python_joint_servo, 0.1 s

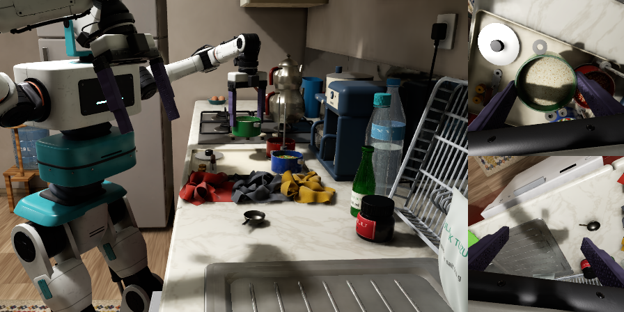R joints 139 45 -109 96 -72 88 -133, 508 -240 270, 38 0 -93, 0 100 0, 128. L joints 136 75 -118 109 107 -103 5, 377 394 136, 0 -1 -100, 46 89 -1, 101. Torso joints 335. Base. Camera 1061 -867 446, -48 83 -29, 86 50 0
right.servo_j([2.422, 0.787, -1.908, 1.668, -1.249, 1.544, -2.324])
right.gripper.move(0.128)
left.servo_j([2.382, 1.314, -2.057, 1.900, 1.860, -1.796, 0.092])
left.gripper.move(0.101)
torso.move(0.335)
base.move(0.000, 0.000, 0.000)

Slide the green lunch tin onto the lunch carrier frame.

right.servo_j([2.422, 0.787, -1.908, 1.667, -1.248, 1.545, -2.325])
left.servo_j([2.425, 1.266, -2.044, 1.838, 1.894, -1.845, -0.037])
left.gripper.move(0.091)
torso.move(0.334)
